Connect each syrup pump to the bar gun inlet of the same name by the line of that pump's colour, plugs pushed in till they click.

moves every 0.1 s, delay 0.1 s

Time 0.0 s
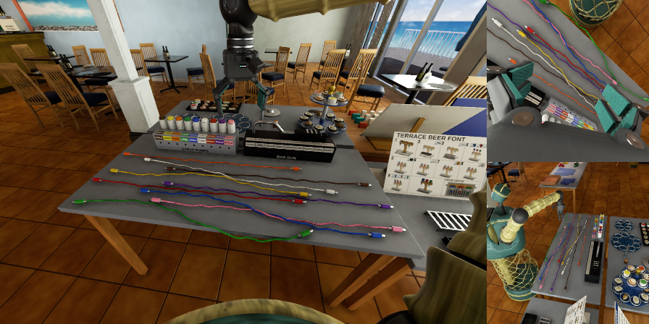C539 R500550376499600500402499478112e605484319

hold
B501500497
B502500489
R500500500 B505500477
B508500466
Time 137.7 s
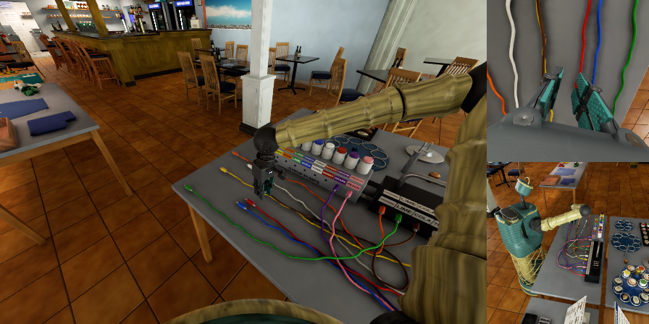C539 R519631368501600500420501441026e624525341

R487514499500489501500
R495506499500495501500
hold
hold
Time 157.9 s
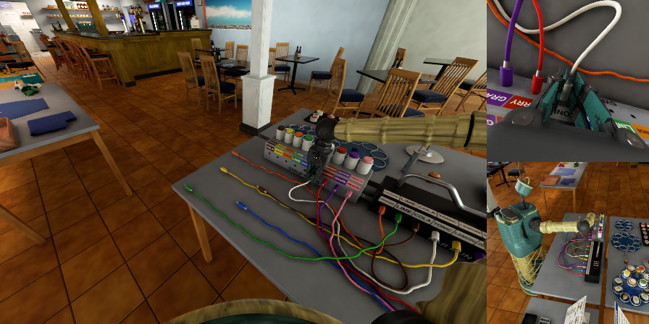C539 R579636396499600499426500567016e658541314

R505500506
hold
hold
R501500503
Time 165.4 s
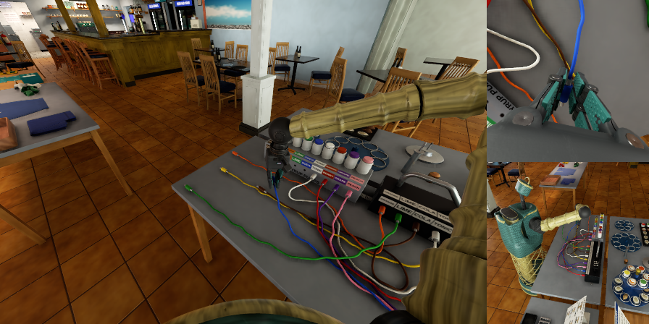C539 R534628380499600500400499502016e635525333

R525500515500519500500
R525499515501518500500
R526500514501518499500
R526501514500519499500e511505492
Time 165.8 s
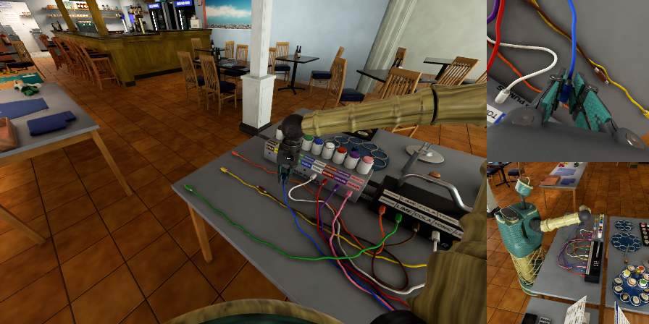C539 R545628387499600500405499530016e641527328

R525502515500519499500e510507493
R525505515500518499500e509506494
R524509515500517499500e507507496
R521513515500515500500
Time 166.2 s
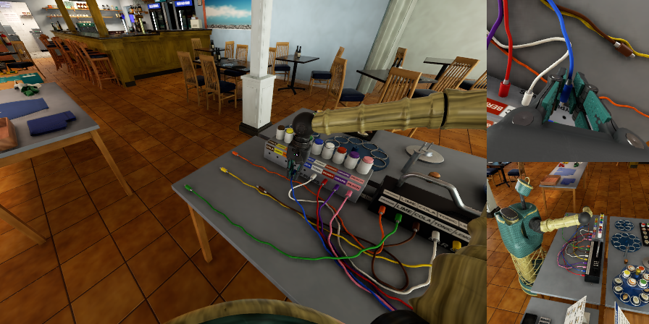C539 R557630393500600499417500556016e646530324

R517517514500509500500
R513517512
R507510507
hold
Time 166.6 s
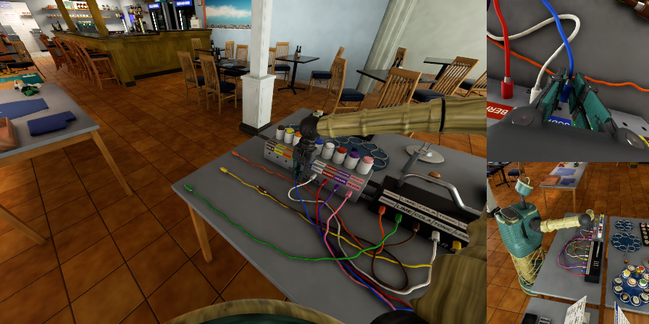C539 R565636399499600499426500567016e647534325

hold
hold
hold
R500500502
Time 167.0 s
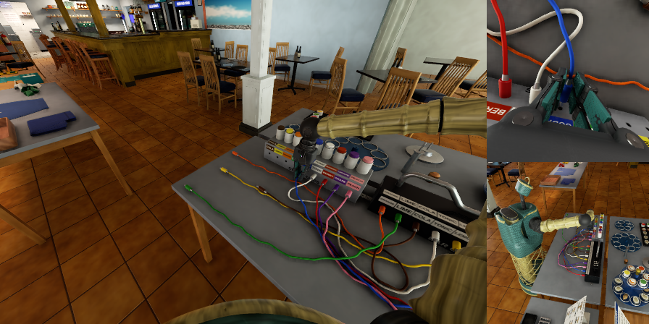C539 R566637400500600499426500567016e647534325

R501500503
R502500504
R503500504
R504500504
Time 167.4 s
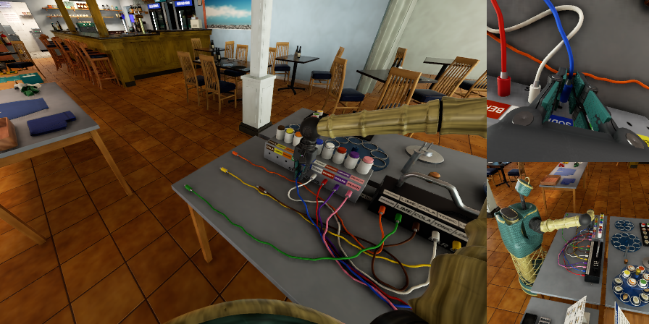C539 R566637401500600499426500567016e647534325

R503499504
R503499504
R503500505
R504500505
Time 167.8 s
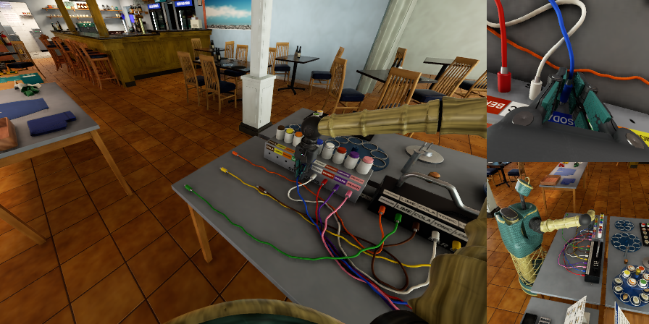C539 R568637403499600499426500567016e647534325

R504500505
R504500506
R505500507e502503500
R506500508e502503500
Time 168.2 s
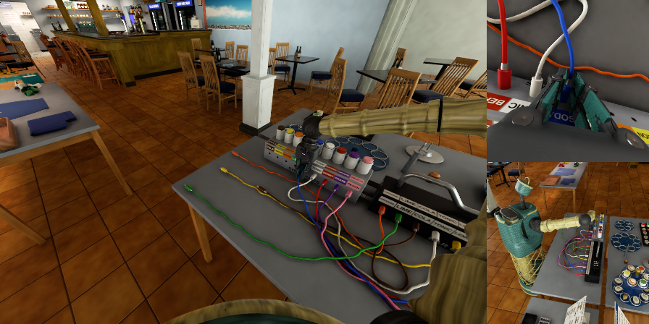C539 R569637404499600499426500567016e647534326

R506500509502500499500e501502500
R505500507
hold
hold
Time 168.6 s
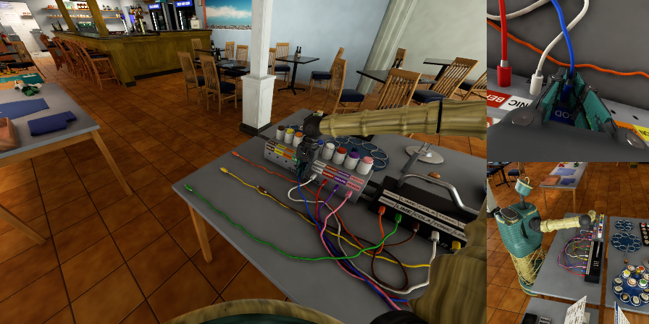C539 R570637405499600499426500567016e648536326

R501500503
R498500500
R498500499
hold
